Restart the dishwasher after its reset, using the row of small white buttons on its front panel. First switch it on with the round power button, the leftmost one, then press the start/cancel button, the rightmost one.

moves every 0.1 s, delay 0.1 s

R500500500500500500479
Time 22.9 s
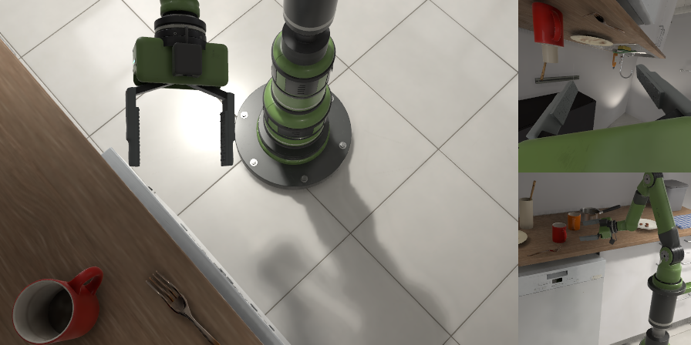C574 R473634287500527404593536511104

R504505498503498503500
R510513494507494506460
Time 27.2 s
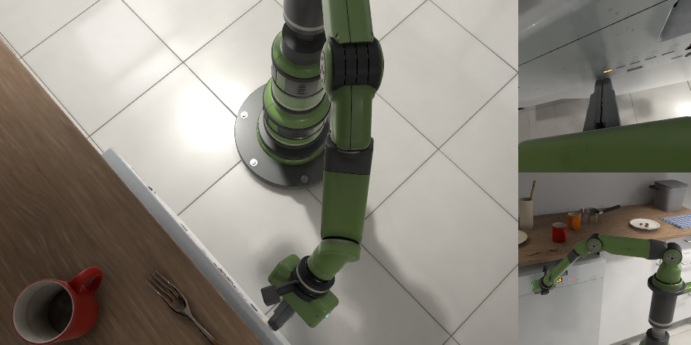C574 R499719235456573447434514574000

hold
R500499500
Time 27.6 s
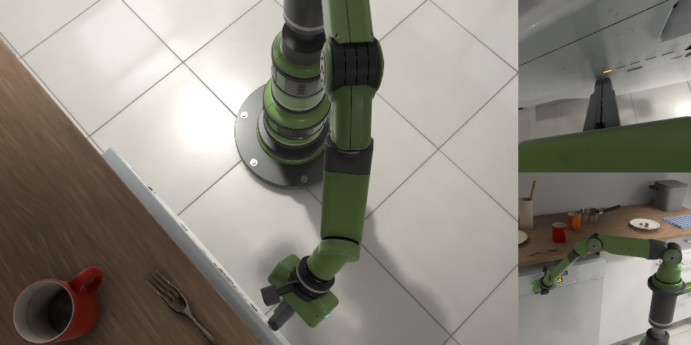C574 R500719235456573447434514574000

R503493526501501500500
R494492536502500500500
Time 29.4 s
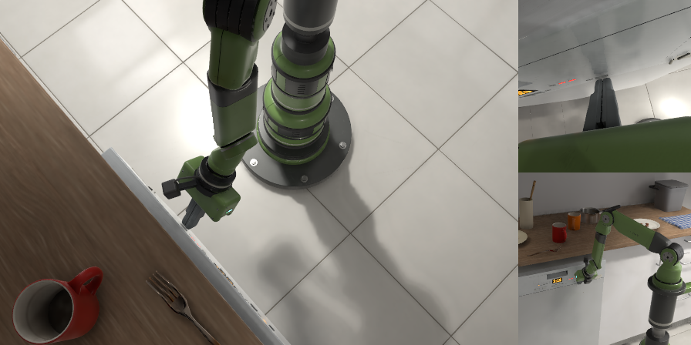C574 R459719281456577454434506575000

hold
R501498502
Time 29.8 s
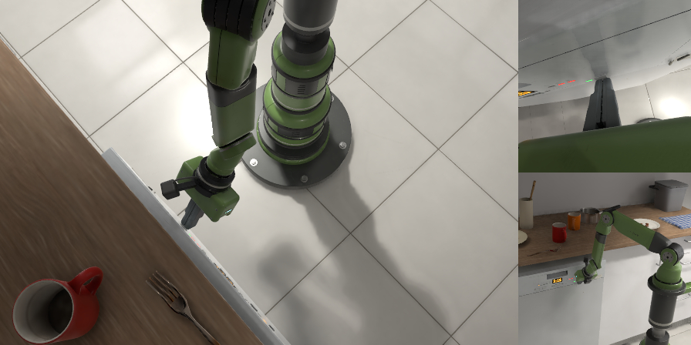C574 R460718282456578454434506575000

R521476520500500500540
R525465525500500500540
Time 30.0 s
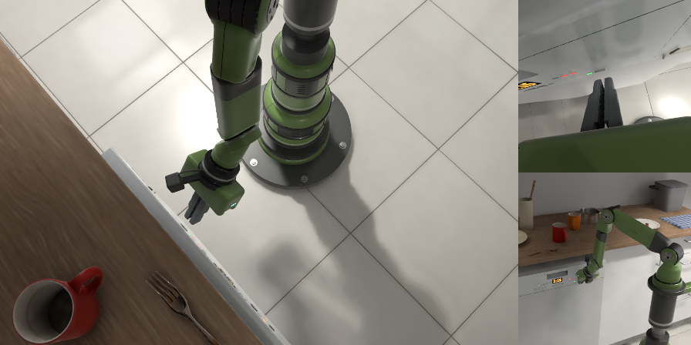C574 R464714286456578454434506574016

R527458527500500500540
R526453528500500500540
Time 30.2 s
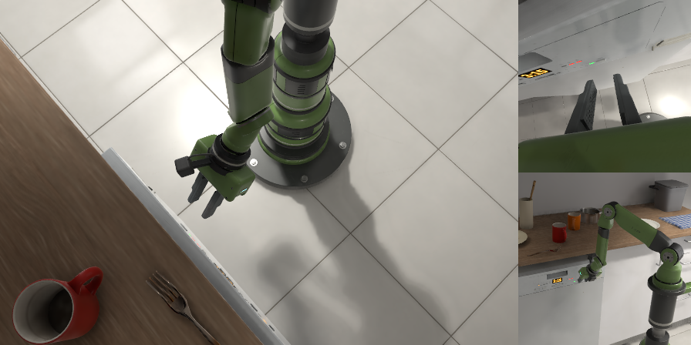C574 R469705291457578454433507574044

R524453526500500500540
R520457522500501500540
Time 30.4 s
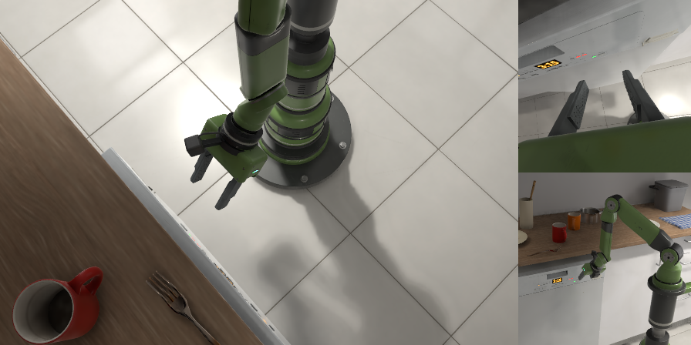C574 R474696296457577454433507574073

R516467517500501500531
R509481510
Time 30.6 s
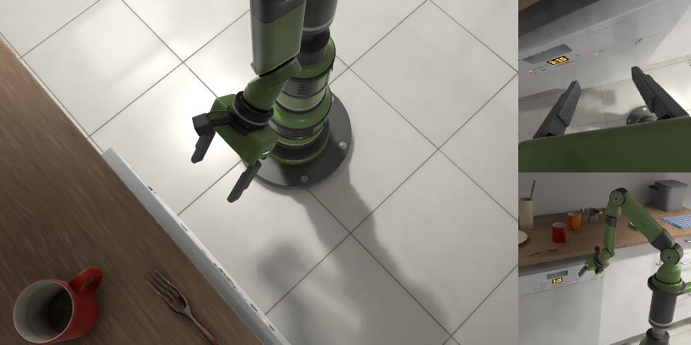C574 R477689300456577454434507575101

hold
hold
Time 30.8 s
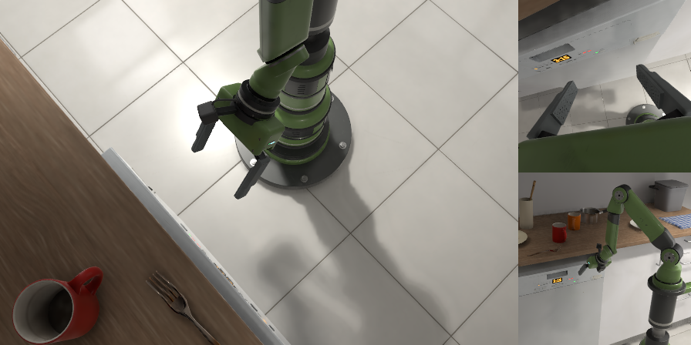C574 R478687301456577454434507575104

hold
hold
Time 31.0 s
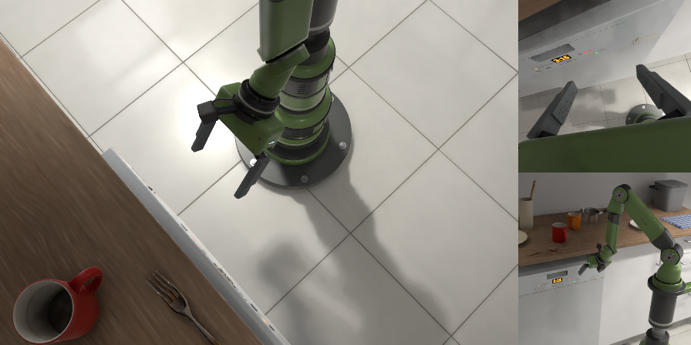C574 R478687301456577454434507575104

hold
R501500499
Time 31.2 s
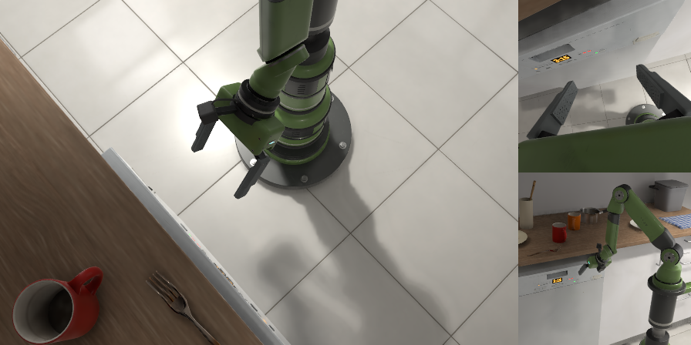C574 R478687301456577454434507575104

hold
hold
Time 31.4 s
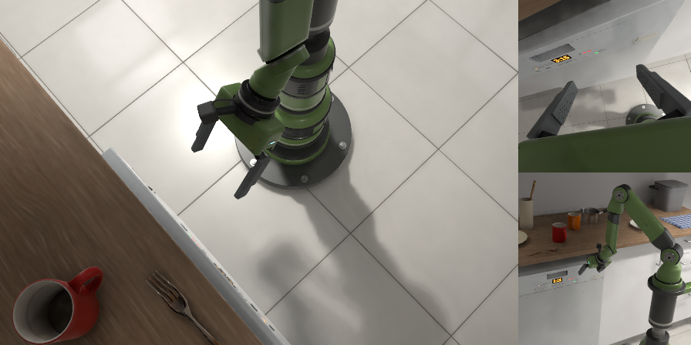C574 R478687300456577454434507575104

hold
hold
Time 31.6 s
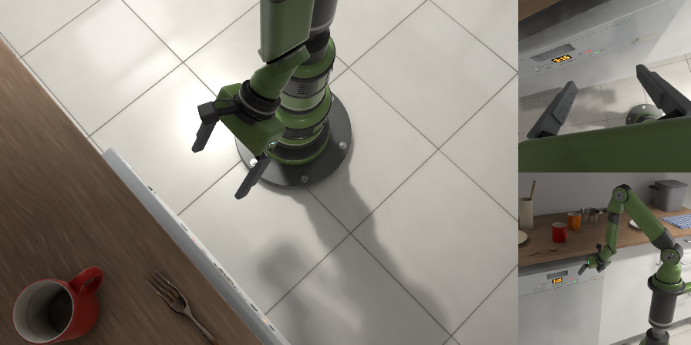C574 R478687300456577454434507575104

hold
hold
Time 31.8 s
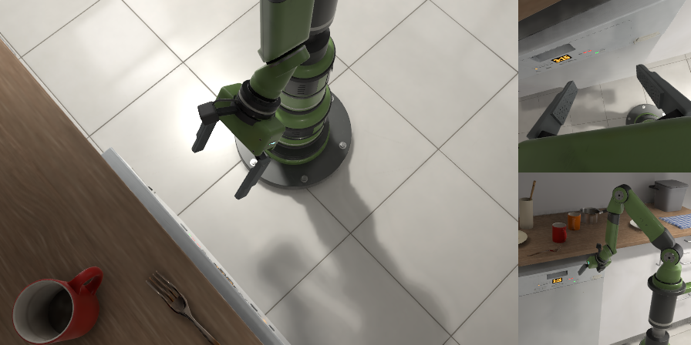C574 R478687300456577454434507575104

hold
hold
